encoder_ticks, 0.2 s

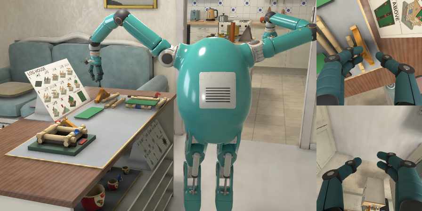R joints 117 111 -75 123 101 -92 -51, 405 -399 285, 27 -12 -95, 1 99 -12, 32, tips 0 -25 145, 12 24 147, -12 24 147. L joints 26 135 -64 87 -30 53 3, 250 695 149, 2 4 -100, 66 75 4, 26, tips 0 22 145, 12 -21 147, -12 -21 147. Torso joints 433. Base. Camera -1935 226 669, 95 4 -30, 4 -100 -1
3383,3315,1198,3453,3194,1001,1466,32,0,-25,145,12,24,147,-12,24,147,2339,3586,1321,3041,1711,2654,2084,26,0,22,145,12,-21,147,-12,-21,147,433,0,0,2048

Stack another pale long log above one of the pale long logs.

3383,3315,1197,3452,3195,1002,1465,32,0,-25,145,12,24,147,-12,24,147,2286,3630,1374,3160,1706,2554,2241,26,0,22,145,12,-21,147,-12,-20,147,433,0,0,2048
